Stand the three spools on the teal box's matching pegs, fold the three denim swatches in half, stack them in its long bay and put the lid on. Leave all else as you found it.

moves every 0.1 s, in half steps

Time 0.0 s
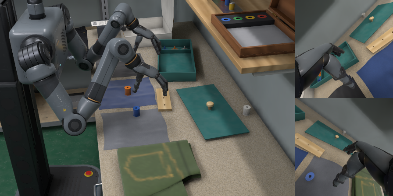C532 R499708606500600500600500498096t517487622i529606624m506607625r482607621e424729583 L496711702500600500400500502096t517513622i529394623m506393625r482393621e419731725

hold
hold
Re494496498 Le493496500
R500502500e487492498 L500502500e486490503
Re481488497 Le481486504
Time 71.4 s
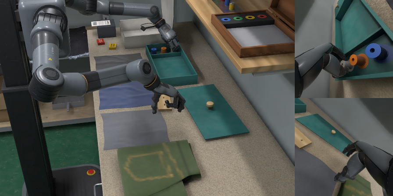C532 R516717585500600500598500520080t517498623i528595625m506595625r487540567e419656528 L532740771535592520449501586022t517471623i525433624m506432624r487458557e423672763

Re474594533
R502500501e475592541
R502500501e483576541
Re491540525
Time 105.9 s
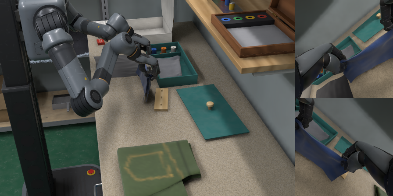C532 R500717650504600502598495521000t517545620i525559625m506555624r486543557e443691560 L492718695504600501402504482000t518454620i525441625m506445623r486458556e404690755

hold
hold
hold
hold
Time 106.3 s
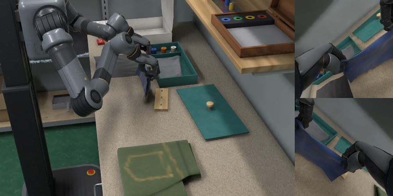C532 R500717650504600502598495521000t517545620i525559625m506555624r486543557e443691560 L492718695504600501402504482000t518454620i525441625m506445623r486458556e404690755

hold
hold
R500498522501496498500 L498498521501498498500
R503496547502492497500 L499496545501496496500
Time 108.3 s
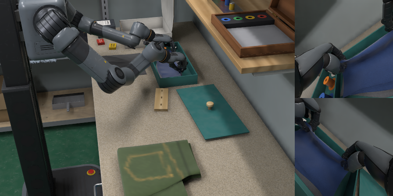C532 R538736698525595520585469542000t517545620i525558625m506555623r486543557e462691600 L527736744531595508408532476000t518454620i525441625m506445623r486458556e403689757

R514522500 L516522498
hold
hold
R499500497498500499500 L498498499
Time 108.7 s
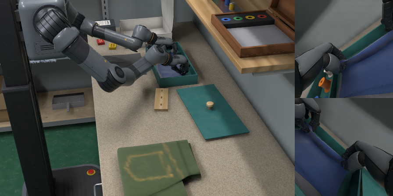C532 R540739698525595521585469541000t517545620i525558625m506555623r486543557e462691601 L529739744531595508408532476000t518454620i525441625m506445623r486458556e405690755

hold
hold
R500500500498500503500 L500500500499500504500
R502500501496500507500 L502500501499500509500
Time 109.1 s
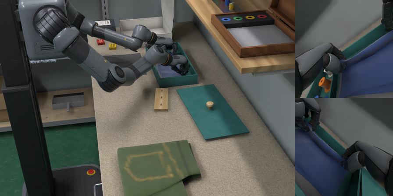C532 R540739698525595520585469542000t517545620i525558625m506555623r486543557e462690602 L529739744531595508408532476000t518454620i525441625m506445623r486458556e405689755

R503500499495500508500 L504500501498500511500e517482514
R503502499493500507500 L502502501498500511500
R504502501493500507500 L502500501496500509500
R503502499492500509500e516484508 L502502501495500511500
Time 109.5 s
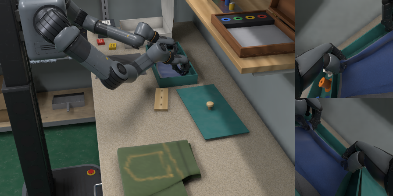C532 R540740698519597515587476543000t517545620i525558625m506555623r486543557e465688604 L529740744524597507406525476000t518454620i525441625m506445623r486458556e408686757

R503500499493500510500 L503500502498500511500
R504502498493502510500 L503502502498500511500
R503500499493500507500 L503500499498500511500
R503500499493500507500 L502500501498500511500
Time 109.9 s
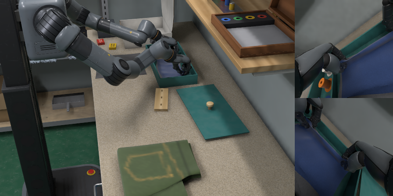C532 R541740698512599510589485544000t517545620i525558625m506555623r486543557e467685606 L530740744515599504404515475000t518454620i525441625m506445623r486458556e412684758

R503500499493500507500 L502500501498500511500
R503502499493500507500 L502500501498500511500
R500500500t502510495i499491496m500495496r500499502 Lt501490496i499510496m500504497r500500502
R500498500t500492501i500502499m500506500r500497506 Lt500508501i500498499m500493500r500502506
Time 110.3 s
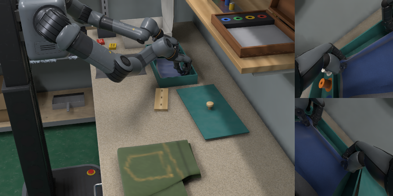C532 R541740698507600505589491545000t517545620i525559625m506556623r486543557e469683608 L530740744508600502404509475000t518455620i525441625m506445623r486458557e415682759

Rt499480503i501510500m500514501r500499506 L499500502t499520503i501490499m500486501r500501507
Rt499477504i501512501m500514502r500498507 Lt499523503i501489500m500485502
Rr500499505 Lr500501505
Rt500494500i500503500m500503500 Lt499507501m500497501
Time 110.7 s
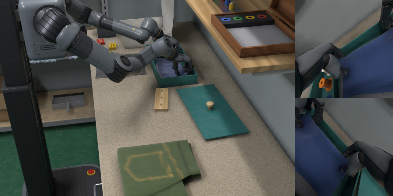C532 R541740698507600505589491545029t517524624i526570625m506570625r487540565e469683608 L530740744508600502404509475029t517475623i526431624m506430624r487459564e415682759

Rt500499500 Lt500501500
R500496500 L501496498r500500501
R502476501 L501478498t500499500
R502454501504500498500 L503454499499500497500
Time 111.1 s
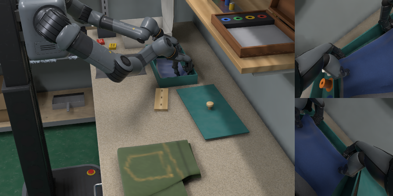C532 R541738698507600505589491545030t517523624i526570625m506570624r487540566e469683608 L530738744508600503404509475030t517477623i526430625m506430625r487460567e415682759

R502430501505500496500 L503428499502500494500
R496418502502500497500e517482482 L496416499502498494500e494472524
R470434506501500498500e509490482 L470434502499496497500
R441464509e495508482 L441464506500494500500
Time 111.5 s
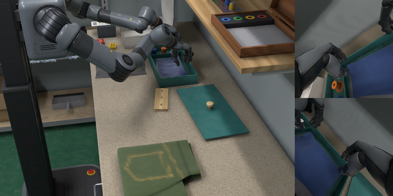C532 R540724699510599508589488545030t517523624i526570625m506570624r487540567e471681603 L530724744512599503404513474030t517476623i526430625m506430625r487460567e412677764

R415488513499500502500e483522486 L415488509501492503500
R399498515499502504500e477526492 L402496515499492504500
R394502519499504504500 L396504520497494505500
R395504525497506505500t500498500i500503500m500502500 L400508525497498505500t500503500i500497500m500497500
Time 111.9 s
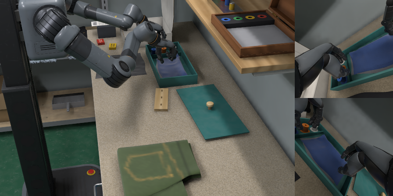C532 R518722702508599508590490543030t517523624i526570625m506570624r487540567e467686601 L508721748510599503406510468030t517476623i526430625m506430625r487460567e394672770

R399508534496514507500t500492500i501508500m500508500 L408512535498504506500t500509500i501492500m500491500
R404512544496520507500t500487500i501513500m500513500 L413514545499510509500t500514500i501487500m500486500
R410514553495526504500t500483500i502516500m500516500e469512573 L420516555499516509500t500517500i502484500m500484500
R412520557494532506500t500482500i502517500m500517500e468504582 L425520559499522509500t500517500i502483500m500483499
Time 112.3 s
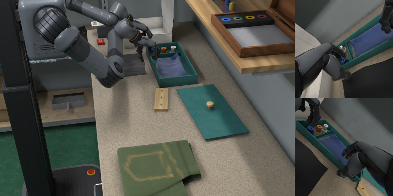C532 R497724711505600503595495530055t517511624i527583625m506583625r487540567e459691613 L488724757505600502403505475057t517489624i527417625m506416625r487460567e377658775

R413526548496528507500m500512500e479492572 L425528552497520508500t500512500
R409536536497522505500e495482552 L421538539498516506500
R411546516499514502500e507482529 L416548519499510504500
R412552499500506500500e511486512 L415554502501506503500
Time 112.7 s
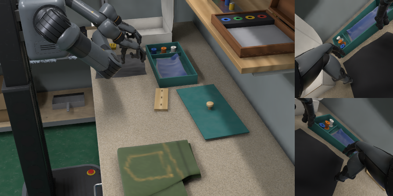C532 R477732719502600500599498513079t516498624i528594625m506595625r487540567e457688625 L471732766501600500401501487080t517501624i528405625m506405624r487460567e366645775

R425554491e512486508 L425554494
R441554492501500503500e511486509 L439552494
R467544495e512484510 L466544497
R491532499e513484509 L489534498
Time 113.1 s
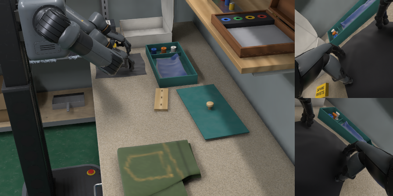C532 R464743718502600500599498512079t516498624i528594625m506595625r487540567e460685627 L458743765501600501401501488080t517502624i528405625m506405624r487460567e356651770

R501518498499500502500e508490505 L500520500
hold
Rt501501500
R500504500 Lm500500501
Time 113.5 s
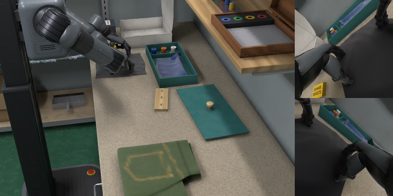C532 R464745717501600500599499512080t517498624i528594625m506595625r487540567e461684627 L458745765501600501401501488081t517502623i528405625m506405624r487460567e356653769

Rt500502500i500497500m500497500 Lt500497500i500503500m500504501
R504506501t500504500 L504506501t500494501
R509508501499500497500t501517501i499492501m500492500r500501498 L507510500498500499500t501482501i499508501m500509500r500500498
R512508500t501530500i499487501m500486499r500500497e506494502 L509510501t501469499i499514501m500515499r500500497
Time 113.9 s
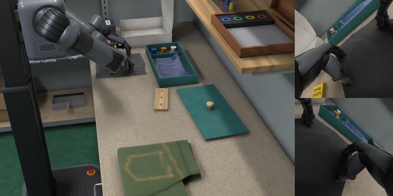C532 R464745718501600500599499512073t516499623i527588625m506590624r487540565e461684628 L458745765502600500401502488074t516500624i527411625m506409625r487460566e356653769

R514508500t502536498i499485500m500485498r500500497e511490502 L511508502t502465498i499514500m500515498r500500497
R522508500t503534497i499488499m500488498r500500497e507492500 L514510504t503467496i499513499m500512498r500500497
R523510501t503527495i499490498m500490499r500500497 L516512505t503471493i499515497m500513497r500500497
R523510501t501496500i500502500m500501502r500500504 L516510505t502479494i499515497m500513498r500500497
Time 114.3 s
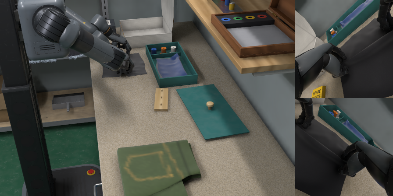C532 R466745718500600500599500512031t517525623i526573624m506573623r487540562e462682628 L461746765502600500401502488019t518464620i526428624m506428622r487460562e358654770

R520508499t500494500i500501500m500502502 L511508505t500495499i499509499m500509500r500500497
R517506499499500497500t500495501m500501502e507494500 L507506504t499505502r500500497
R512506500t499501500i500497500m500498500e509488504 L505504503t499507503m500501502
R512506500t499505500i500495500m500495500e508492503 L507504504501498503500t499506503i500501501r500499498
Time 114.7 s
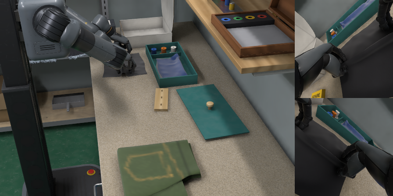C532 R469745718501600501599499512041t517517624i526574625m506575625r487540567e464680628 L463746765502600500401502488014t517465621i525435623m506434623r487460559e360655771

R514506500498500499500m500495500e504496501 L508502505t500502502i500501501m500502501
R517506499t500501500i500495500m500495500 L508502505t501493499i500504500m500505499r500498499
R517506499i500495500m500495500 L511502505t501487496i499507499m500508498
R517506499i500495500m500495500 L514504504t502478492i499511497m500511496
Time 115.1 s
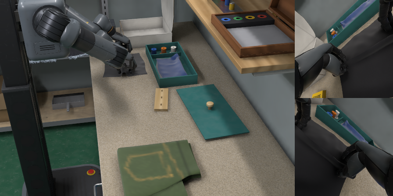C532 R470745719501600500599499512039t517513624i525568625m506569625r487540567e465679628 L464745765501600500401501487006t518462621i525439623m506439622r487458557e361655771

R517504499t500503500i499493500m500493500 L512502503t502481492i499511497m500510497
R516504498t500504500 L511502502t502484493i499509497m500508497
R514504500i500495500m500495500 L511502502i499510497m500508497r500499499
Ri500499500m500499500 Lt502483493i499510497m500509497
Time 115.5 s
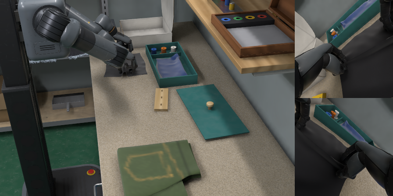C532 R473745719501600500599499512034t517511624i525561625m506561625r487540567e465679628 L466746766501600500401501487000t518457620i525442623m506444622r486457557e363656772

Rt501517498i500495498m500495498r500500498 L506502502t502482492i499511496
Rt502529495i499490496m500490495r500500497 Li499511496m500509496
Rt503536492i499486495m500486494r500500497 Lt502480492i499512496m500509496
R506504499500500500500t502527492i499488496m500489495r500500497
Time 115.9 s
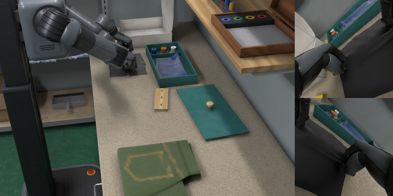C532 R473745719501600500599499512000t518535620i524552621m506552620r487540564e465679628 L467745766501600500401501487000t519457621i524442624m506445622r486457556e363656772

Rt499490503i501508503m500503504r500500503 Lt502480491m500509496
Rt499498502i500505502m500504503r500500503 Lt502479490i499514495m500510495
Rt501510498i500498500m500498500r500501500 Lm500510495
Rt502523492i499488496m500490495r500500497 Li499515495
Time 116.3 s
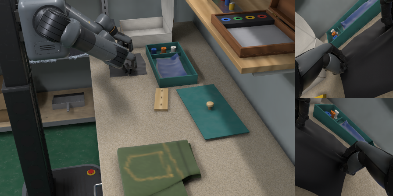C532 R473745719501600500599499512000t518537621i524554623m506552623r487541565e465679628 L467745766501600500401501488000t519458621i524442624m506447622r486457556e363656772

Rt503524490i499487495m500489494r500500497
Ri499488495m500489495r500500497 Lt502478489i499515494
Rt502522491r500500497 Lt502477489m500509495
Ri499487495m500489495
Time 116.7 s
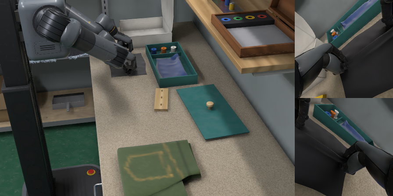C532 R473745719501600500599499512000t518537621i524554623m506551623r487541561e465679628 L467745766501600500401501487000t519458621i524443624m506448622r486457556e363656772

Rm500489494r500500497 L500504500
Rt503523490i499486495m500488494
Rt503524490r500501497
Ri499486494m500488494
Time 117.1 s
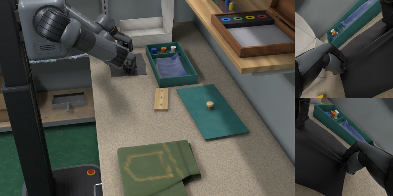C532 R473745719501600500599499512000t518537622i524553624m506550623r487541558e465679628 L467745766501600500401501487000t519458622i524443625m506448622r486457556e363656772

Ri499485494m500488494
Rt503525489m500487493r500501499
hold
Rt503526489i499485493
Rm500488493r500501500
R503498499i499484493 L502500501
R504484501t503527488e513482502 L503486499
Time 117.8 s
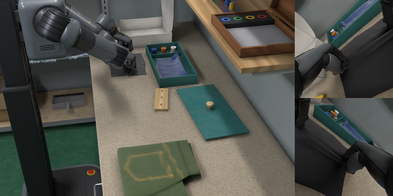C532 R473745719501600500599499512000t518537623i524552625m506549624r486543556e465679628 L467745766501600500401501487000t519458622i524443625m506448622r486457556e363655772

R504470501m500487493e524466504 L506470499
R504462501e522470503 L507462500
R506464499 L506464499
R503478499i499483493 L503478499
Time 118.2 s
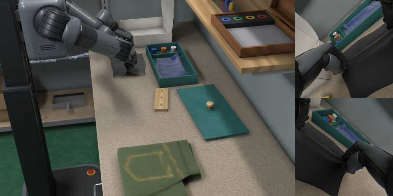C532 R475738719501600500599499512000t518538622i524553625m506548624r486543557e470674628 L468738766501600500401501487000t519457621i524442625m506449622r486457556e364649774

hold
Rt503527488m500487493
Ri499482493
Rt503528488
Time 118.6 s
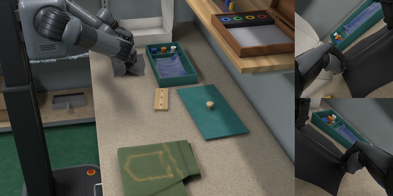C532 R475737719501600500599499512000t518537623i524552625m506547624r486543557e470673628 L468737766501600500401501487000t519457621i524442625m506449622r486457556e364648774

Rm500488492 L498500499
Rt503529487i499482492m500488492
Rt503530487m500487492
hold
hold
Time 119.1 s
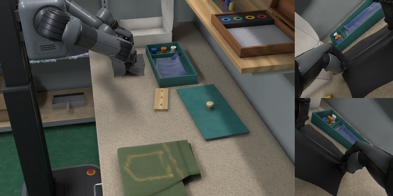C532 R475737719501600500599499512000t518537623i524552625m506546624r486543557e470673628 L468737766501600500401501487000t519457621i524442625m506449622r486457556e364648774

R507482497501498498500 L507482497
R515462495501496498500i498481492 L515462495501498498500
R523444494501494498500 L523442494
R529434488502492497500 L529430488501496496500e515454510
